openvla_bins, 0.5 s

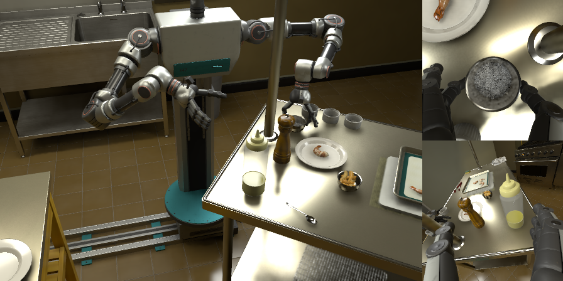R 11 -113 1466, 88 48 -4, -41 71 -57, 126, tips 0 -75 145, 23 74 147, 0 74 147, -23 74 147. L 380 -87 1821, -8 94 32, -97 -15 20, 78, tips 0 51 145, 23 -85 142, 0 -45 147, -23 -87 141. Base. Camera 1058, 0 -80 -60

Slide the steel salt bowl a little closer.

128 128 128 128 128 128 255 128 128 128 128 128 128 128 128 128 128 128 128 128 128 128 128 128 128 255 128 150 127 128 115 119 128 100 128 128 124 124 128 128 128
